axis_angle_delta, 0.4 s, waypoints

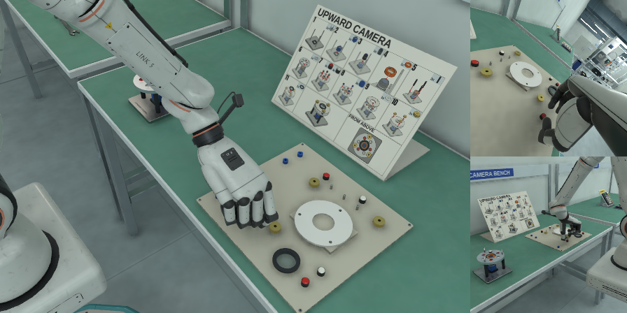R 489 -159 24, 0 -9 -100, 1 -100 9, 12, tips 24 42 155, 24 91 157, 9 61 105, -14 58 93, -30 56 84. Camera 101 -565 720, 48 56 -68, 76 -65 0

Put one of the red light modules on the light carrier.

position: 0.1 -0.1 -1.6; gripper: 1.3; thumb: 0.0 0.0 0.0; index: 0.0 0.0 0.0; middle: 0.0 0.0 0.0; ring: 0.0 0.0 0.0; little: 0.0 0.0 0.0
